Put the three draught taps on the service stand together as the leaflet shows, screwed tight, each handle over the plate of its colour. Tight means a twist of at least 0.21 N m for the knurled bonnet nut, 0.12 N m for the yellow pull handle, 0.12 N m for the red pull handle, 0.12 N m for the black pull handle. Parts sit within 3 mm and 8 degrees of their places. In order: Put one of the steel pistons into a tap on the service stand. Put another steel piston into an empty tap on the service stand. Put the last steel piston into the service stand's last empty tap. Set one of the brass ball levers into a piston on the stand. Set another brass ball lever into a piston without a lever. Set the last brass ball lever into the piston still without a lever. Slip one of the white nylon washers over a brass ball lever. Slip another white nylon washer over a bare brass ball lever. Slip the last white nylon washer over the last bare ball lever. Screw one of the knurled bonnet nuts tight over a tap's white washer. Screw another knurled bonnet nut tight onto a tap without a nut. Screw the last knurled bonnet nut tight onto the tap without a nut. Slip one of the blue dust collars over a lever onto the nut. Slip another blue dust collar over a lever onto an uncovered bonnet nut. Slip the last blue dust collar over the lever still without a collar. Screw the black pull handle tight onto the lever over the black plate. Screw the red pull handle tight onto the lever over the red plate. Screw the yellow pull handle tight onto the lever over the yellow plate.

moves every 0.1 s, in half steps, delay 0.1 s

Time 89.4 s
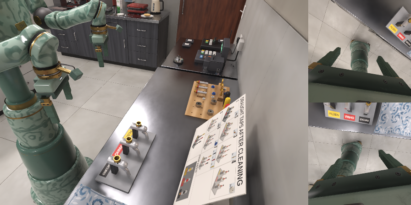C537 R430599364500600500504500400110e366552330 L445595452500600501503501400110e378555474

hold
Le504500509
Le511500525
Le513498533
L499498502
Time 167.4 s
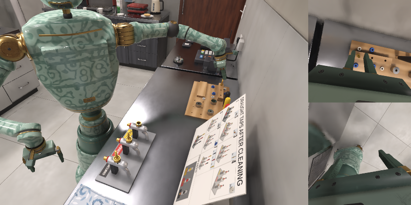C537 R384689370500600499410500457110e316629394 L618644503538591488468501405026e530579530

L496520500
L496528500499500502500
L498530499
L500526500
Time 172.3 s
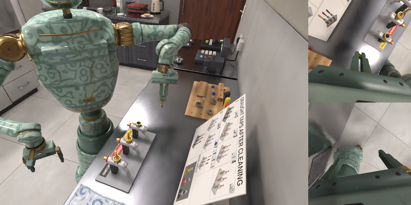C537 R384689370500600499410500457110e316629395 L510624410495594467400497508007e543572491

L415486428491530499500
L422490432491528499500
L430496442493524500500
L451508461495516501500
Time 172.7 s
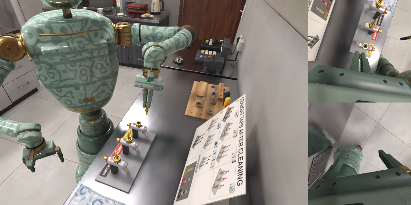C537 R384689370500600500410500457110e316629394 L493622395488592463404499529007e542571471

L476516478496508500500
L492512493497504501500
L498504499
hold
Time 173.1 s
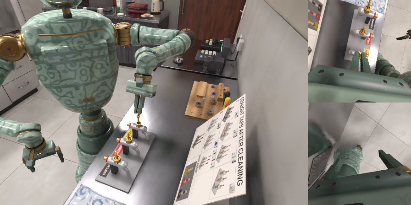C537 R384689370500600499410500457110e316629394 L488624391485591462406499535007e541573467

hold
L500510500501500498500
L503522499502500497500
L503530499
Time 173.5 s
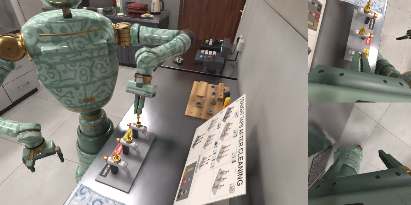C537 R384689370500600499410500457110e316629394 L488625390486592463406499535007e541573467

L500532500
L499528502
L499522502
L500518500
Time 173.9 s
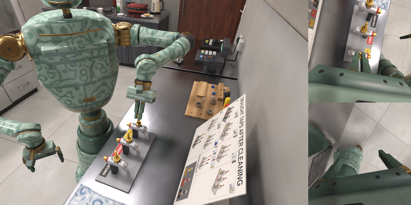C537 R384689370500600500410500457110e316629394 L488632390486592463406500535007e541576466

L500516500500504500500
L499510502500528500500
L499502502500546500500
L501500503500510500500
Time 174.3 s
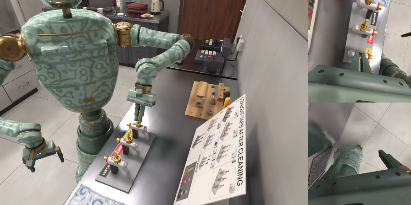C537 R384689370500600500410500457110e316629394 L488635390482592465412500547007e541578467

L502500501500464500500
L500500500498464499500
L500500500500486500500
hold
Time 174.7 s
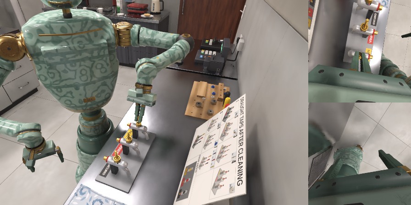C537 R384689370500600500410500457110e316629394 L488635390487592463406501535007e541578466

hold
L500500500501500498515
hold
hold
